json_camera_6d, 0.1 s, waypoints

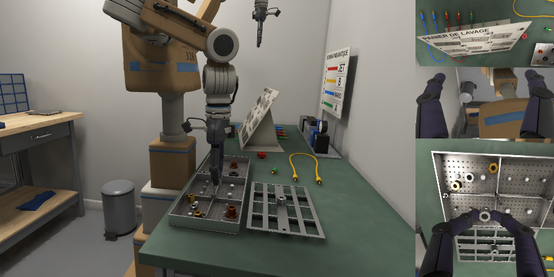R 24 95 624, 0 97 25, 21 -25 95, 14, tips 0 -16 146, 0 15 146. L 238 -445 1171, -1 97 25, -16 25 -96, 126, tips 0 75 146, 0 -74 147. Base. Camera 1218, 1 -97 -25
{"right": {"position": [0.024, 0.095, 0.624], "rotation": [-0.977, -0.057, 0.204, 0.212, -0.247, 0.946], "gripper": 0.014, "thumb": [0.000, -0.016, 0.146], "index": [0.000, 0.015, 0.146]}, "left": {"position": [0.238, -0.445, 1.171], "rotation": [0.987, 0.052, -0.152, -0.160, 0.248, -0.955], "gripper": 0.126, "thumb": [0.000, 0.075, 0.146], "index": [0.000, -0.074, 0.147]}, "base": [0.000, 0.000, 0.000]}

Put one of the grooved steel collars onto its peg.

{"right": {"position": [0.022, 0.088, 0.632], "rotation": [-0.990, -0.048, 0.133, 0.141, -0.248, 0.959], "gripper": 0.000, "thumb": [0.000, -0.006, 0.142], "index": [0.000, 0.002, 0.141]}, "left": {"position": [0.239, -0.445, 1.171], "rotation": [0.987, 0.051, -0.152, -0.160, 0.247, -0.956], "gripper": 0.126, "thumb": [0.000, 0.075, 0.146], "index": [0.000, -0.074, 0.147]}, "base": [0.000, 0.000, 0.000]}
